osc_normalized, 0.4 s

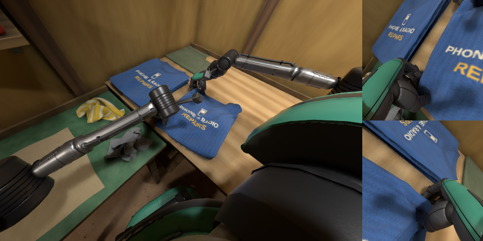R 487 -391 836, -10 -4 -99, 96 28 -10, 10, tips 16 38 121, 21 61 123, 4 63 124, -13 63 122, -28 64 109. L 411 -161 839, -5 1 -100, -98 19 5, 21, tips 15 -31 124, 21 -66 125, 4 -67 125, -12 -67 121, -28 -69 109. Base. Head -32 46. Camera 138 -42 1247, 47 -37 -81, -52 -85 9

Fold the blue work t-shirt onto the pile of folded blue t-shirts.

[-0.002, 0.001, 0.000, 0.000, 0.000, 0.000, 1.00, -0.001, -0.006, 0.007, -0.004, -0.004, 0.002, 0.000, -0.009, -0.003, 0.000, -0.022, -0.002, 0.003, -0.014, 0.000, -0.004, 0.000, 0.001, 0.000, 0.000, 0.000, 1.00, 0.011, -0.146, -0.046, 0.000, 0.072, -0.021, 0.000, 0.048, -0.015, -0.001, 0.021, 0.000, 0.000, 0.028, 0.000, 0.000, 0.000, 0.000, 0.000, 0.000]
